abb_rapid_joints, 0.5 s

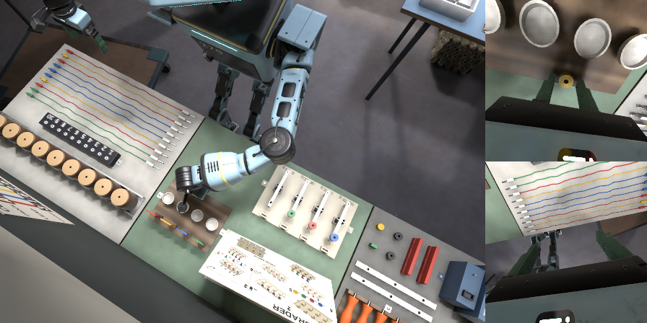R joints 144 67 -84 115 -62 115 -125, 362 -338 381, 0 0 -100, 0 -100 0, 110. L joints 108 21 -105 73 91 -73 51, 578 134 31, 0 0 -100, -1 -100 0, 40. Torso joints 443. Base. Camera 682 399 1107, -27 -15 -95, -48 88 0
T_ROB_R: MoveAbsJ [144.2,66.8,-84.2,115.0,-61.7,115.2,-124.7], vmax, fine, tool0;
T_ROB_R: g_MoveTo 110.0;
T_ROB_L: MoveAbsJ [108.2,21.2,-105.0,72.6,90.8,-73.1,51.3], vmax, fine, tool0;
T_ROB_L: g_MoveTo 40.5;
Set_torso [443.0];
Set_base [0.0,0.0,0.0];

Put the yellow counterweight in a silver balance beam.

T_ROB_L: MoveAbsJ [107.2,20.9,-105.1,71.9,90.2,-72.5,51.1], vmax, fine, tool0;
T_ROB_L: g_MoveTo 0.5;
